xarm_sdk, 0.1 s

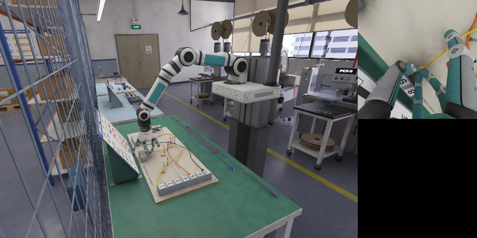R 673 -33 843, -2 0 -100, -15 99 0, 6, tips 0 -9 144, 89 -29 145, 8 9 146, -3 10 144, -85 -29 146. Base. Camera 883 987 1443, -36 -86 -36, -92 40 -4
arm.set_servo_cartesian([673.5, -33.3, 842.9, 179.9, -1.0, -171.4])
arm.set_gripper_position(30)
arm.move_thumb(0.0, -9.4, 144.1)
arm.move_index(88.9, -28.8, 145.2)
arm.move_middle(8.5, 9.2, 145.6)
arm.move_ring(-3.5, 9.8, 143.9)
arm.move_little(-85.4, -28.6, 146.2)
base.move(0.0, 0.0, 0.0)

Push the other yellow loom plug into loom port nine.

arm.set_servo_cartesian([674.5, -32.4, 843.4, 180.0, 0.0, -171.3])
arm.set_gripper_position(0)
arm.move_thumb(0.0, 4.5, 135.2)
arm.move_index(93.0, -30.3, 143.6)
arm.move_middle(-1.6, -2.3, 136.6)
arm.move_ring(1.5, -1.7, 136.9)
arm.move_little(-92.5, -30.2, 143.7)
base.move(0.1, 0.0, 0.0)
